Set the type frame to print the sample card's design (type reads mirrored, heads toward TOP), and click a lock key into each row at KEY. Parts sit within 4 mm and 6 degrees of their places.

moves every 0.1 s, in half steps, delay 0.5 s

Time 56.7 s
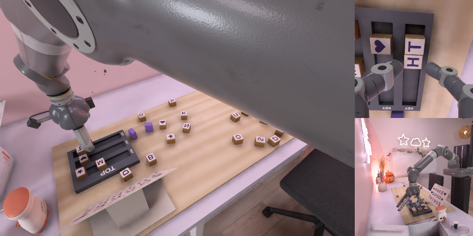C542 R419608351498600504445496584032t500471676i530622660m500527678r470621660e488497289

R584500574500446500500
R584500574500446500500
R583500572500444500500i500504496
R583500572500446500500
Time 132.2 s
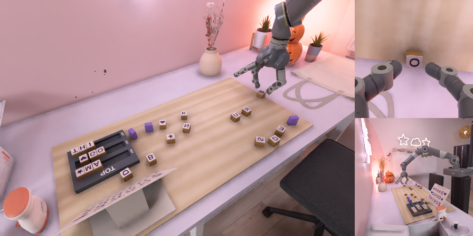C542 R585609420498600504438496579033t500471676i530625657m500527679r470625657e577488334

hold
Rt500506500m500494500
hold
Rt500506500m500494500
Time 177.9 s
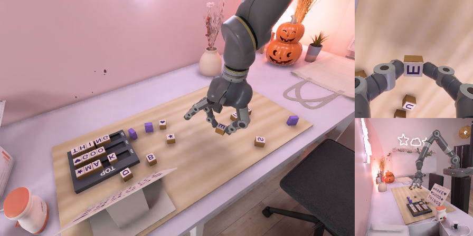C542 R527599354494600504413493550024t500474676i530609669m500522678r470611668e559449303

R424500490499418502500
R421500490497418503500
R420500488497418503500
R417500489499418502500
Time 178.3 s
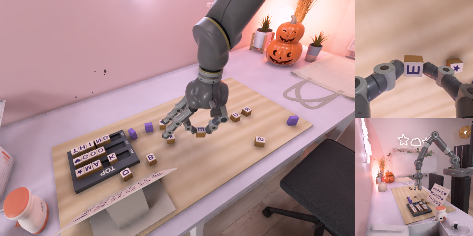C542 R510599351492600499401491488024t500474676i530609669m500522678r470611668e558453308

R414502489500418503500
R410502488499418502500
R406500487499418502500
R400502484500418500500
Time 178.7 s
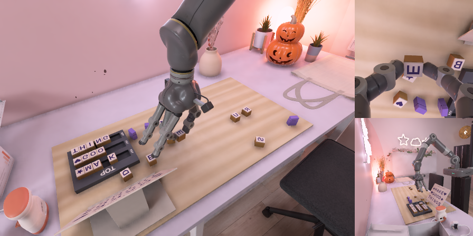C542 R496599349493600493423490437024t500474676i530609669m500522678r470611668e555460315

R400508484500422500500
R405516484500432500500
R430524489500454500500
R456528493500476500500
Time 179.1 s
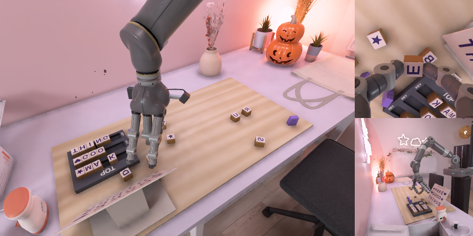C542 R475600345498599488483488402024t500474676i530609669m500522678r470611668e546470321

R481518497502490501500
hold
hold
R500500500
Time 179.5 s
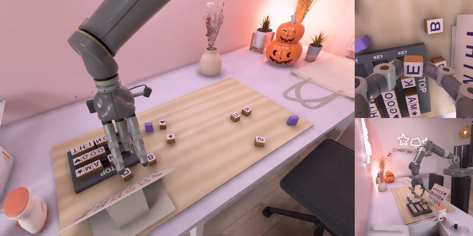C542 R453601342506599488540487410024t500474676i530609669m500522678r470611668e530482322

hold
R502508501504498501500
R502516501509498502500
R502518501506498502500
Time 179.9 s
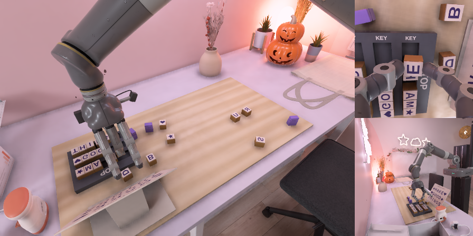C542 R448605341507599489551487415024t500474676i530609669m500522678r470611668e524487322

R500516500
R500510503
R497506503
R499504502503500503500
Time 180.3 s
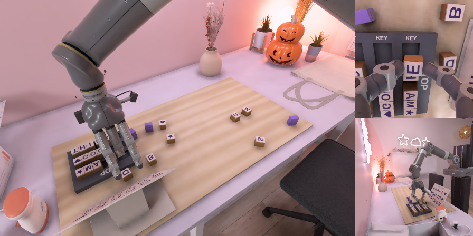C542 R448606341507599490551488415024t500474676i530609669m500522678r470611668e524487321

R501504498506500502500
R503504497509500505500
R501506496510500506500
R494506492509500505500
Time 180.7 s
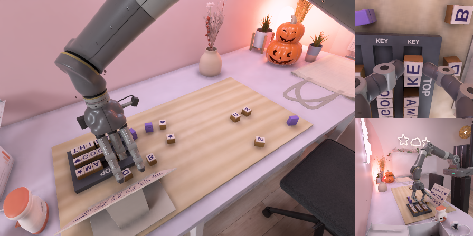C542 R448609341506600493552491415024t500474676i530609669m500522678r470611668e524488322

R485506487
R479504487
R481502489
R482500490
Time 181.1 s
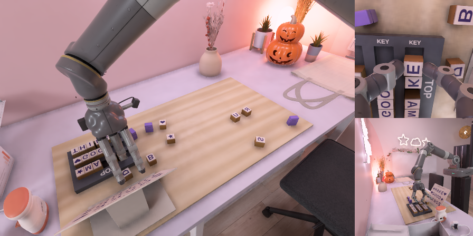C542 R448611341504600497552495415024t500474676i530609669m500522678r470611668e524486321

R482500490
R490500494
hold
hold
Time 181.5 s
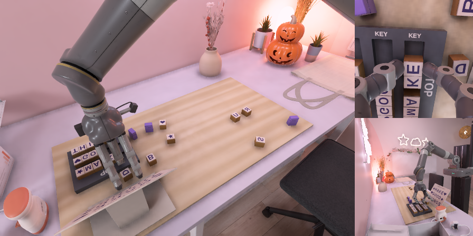C542 R446612339501600501552500415024t500474676i530609669m500522678r470611668e522485320

Ri500499500m500497499r500503498
Rt500501500m500499500r500501499
Rt500499500i500501500m500501500r500501500
Rt500498500m500502500r500499501
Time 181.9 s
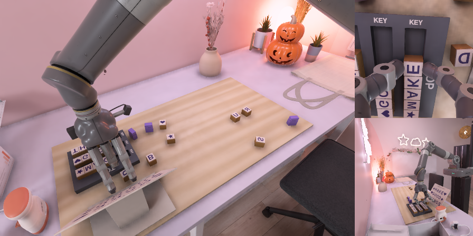C542 R442612337501600501552500415024t500474676i530609669m500522678r470611668e520486318

Rt500496500m500503500
Rt500497500
Rt500499500i500504497m500502500r500504497
Ri500510493r500509493
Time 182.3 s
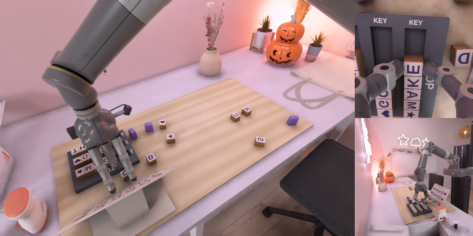C542 R442612337501600501552500415025t500474676i530607669m500522678r470612667e520486318

R500496500500502500500i500511492
R504478495500512500500i500510492r500507494e510488501
R509462492500528500500i500506495r500506495
R515462486497552500500i500504496
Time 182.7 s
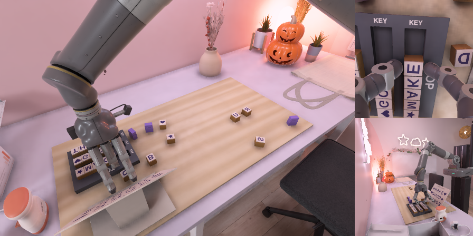C542 R442612337501600501552500415031t500471676i530609669m500525678r470611668e520486318

R518472479497572500500m500501500r500503497
R523484477497582500500i500502498
R525490474497584500500i500505496
R525496474497582500500
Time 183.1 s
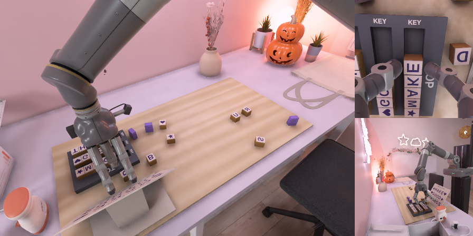C542 R442610337501600501549500413032t500471676i530620661m500526678r470620661e521485318

R524500476496582502500i500502498
R527504476496580502500
R527506476499572502500
R520512477499554502500
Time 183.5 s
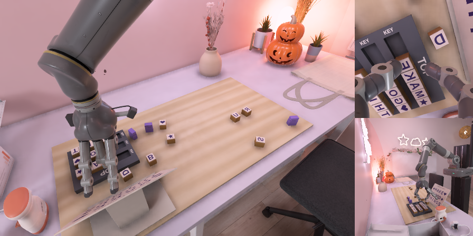C542 R446604333500600499501499400032t500471676i530621660m500527678r470624658e524477315

R514518483499534502500
R509514492500516500500
hold
hold
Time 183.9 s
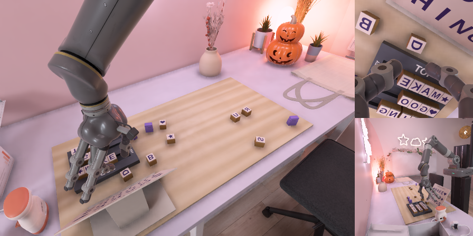C542 R452604327498600497442496419033t500471676i530625657m500527678r470624657e525470311

hold
R499514502
R499526502
R499532502
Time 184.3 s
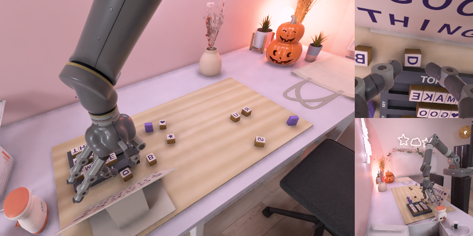C542 R455607324496600498421496439033t500471676i530625657m500527678r470624657e525467308

R500528500
R501520498
R500512500
R500504500
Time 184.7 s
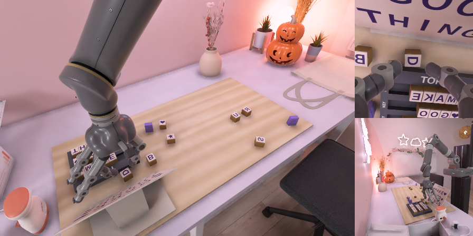C542 R455608324496600498421496439033t500471676i530625657m500527678r470624657e524468308

hold
hold
R500500500498500499500t500505500m500495500
Rt500506500
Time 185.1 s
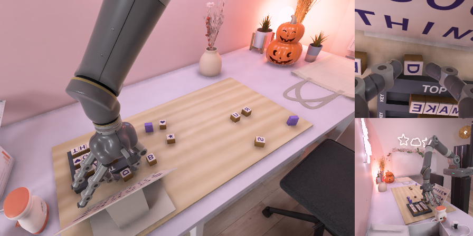C542 R455614324497600498421496439033t500471676i530625657m500527678r470624657e522472310

Rt500506500m500494500
Rt500501499m500498499
Rt500503499i500496503m500494498r500496503
Rt500503498i500493506r500493506
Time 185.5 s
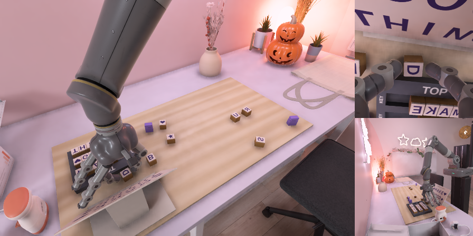C542 R455614324497600498421496439033t500471676i530625657m500527678r470624657e522472310

Rt500505499i500492506m500494498r500493506
Ri500492506r500493505
Rt500504499i500492506r500492506
Ri500493505r500492505
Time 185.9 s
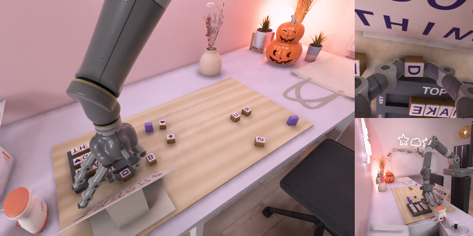C542 R455614324497600497421496439025t500475676i530625657m500523679r470624657e522472310

hold
R500494500i500496502r500496503
R499466502
R498440506499506502500
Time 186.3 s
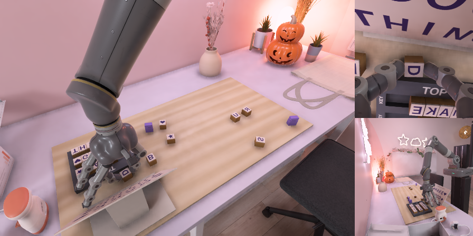C542 R455614324497600497421496439024t500475676i530616664m500523678r470616664e522472310

R491436519499534502500
R485452535499564502500
R479472543499580504500
R480486544499584504500
